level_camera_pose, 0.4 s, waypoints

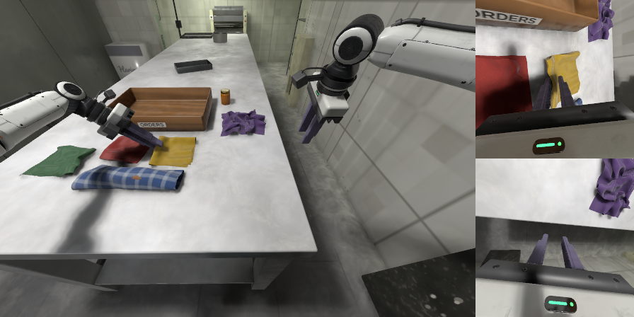R 212 300 410, 1 97 26, 0 -26 97, 36. L -308 389 465, 61 78 14, 79 -61 -4, 20. Base. Head 0 45. Camera 427, 0 71 71, 100 0 0
R553575353501597526500474597036 L423597366561578514579439496020 B500500500 E500500

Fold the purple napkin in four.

L419589365558580514582443492020 E499500
